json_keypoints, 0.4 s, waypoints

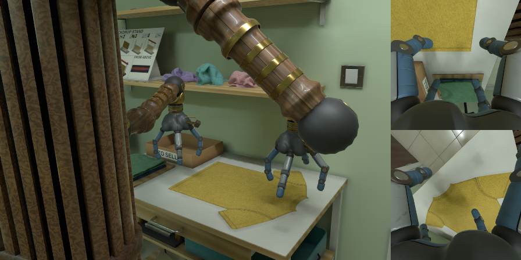R 429 -484 131, 0 0 -100, 19 98 0, 146, tips 0 -84 179, 146 0 157, 0 81 179, -146 0 157. L 543 -8 140, 1 0 -100, -88 -47 0, 146, tips 0 84 179, 82 0 179, 0 -82 179, -82 0 179. Base. Camera -640 -568 617, 89 36 -28, 37 -93 -4
{"right": {"points": [428.9, -483.1, 250.9, 413.4, -565.0, 131.2, 445.2, -402.3, 130.6], "thumb": [0.0, -84.0, 178.8], "index": [146.1, 0.0, 157.2], "middle": [0.0, 81.4, 178.6], "ring": [-146.1, 0.0, 157.1]}, "left": {"points": [542.2, -7.7, 260.4, 469.5, -46.9, 140.1, 616.3, 30.7, 140.7], "thumb": [0.0, 83.5, 178.7], "index": [81.9, 0.0, 178.8], "middle": [0.0, -82.2, 178.8], "ring": [-81.9, 0.0, 178.8]}, "base": [0.0, 0.0, 0.000]}

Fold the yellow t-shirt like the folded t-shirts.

{"right": {"points": [406.6, -454.2, 243.3, 391.8, -529.5, 123.2, 421.5, -378.6, 123.4], "thumb": [0.0, -78.9, 178.8], "index": [146.7, 0.0, 157.6], "middle": [0.0, 73.6, 178.5], "ring": [-146.7, 0.0, 157.6]}, "left": {"points": [535.0, -11.0, 254.3, 460.9, -34.0, 134.6, 608.3, 11.6, 134.0], "thumb": [0.0, 79.8, 178.8], "index": [73.9, 0.0, 178.8], "middle": [0.0, -74.2, 178.8], "ring": [-73.9, 0.0, 178.8]}}
